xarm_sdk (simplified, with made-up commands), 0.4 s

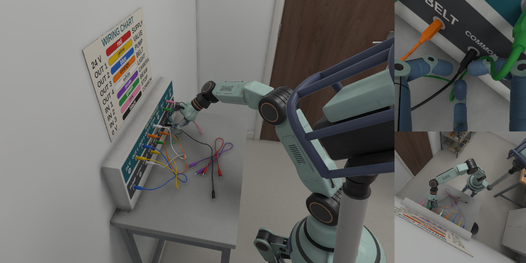R 673 -125 76, 63 39 -67, 48 -88 -7, 22, tips 0 -19 132, 16 10 132, -16 10 133. Base. Camera 131 664 829, 35 -68 -64, -89 -45 -2
arm.set_servo_cartesian([673.3, -124.6, 75.7, -174.4, -47.9, 24.5])
arm.set_gripper_position(131)
arm.move_thumb(0.0, -18.8, 132.3)
arm.move_index(16.2, 9.8, 132.4)
arm.move_middle(-16.4, 9.7, 132.6)
base.move(0.0, 0.0, 0.0)

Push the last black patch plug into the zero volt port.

arm.set_servo_cartesian([606.2, -128.1, 91.6, -180.2, -47.2, 39.8])
arm.set_gripper_position(133)
arm.move_index(16.0, 9.7, 132.4)
arm.move_middle(-17.0, 9.7, 132.3)
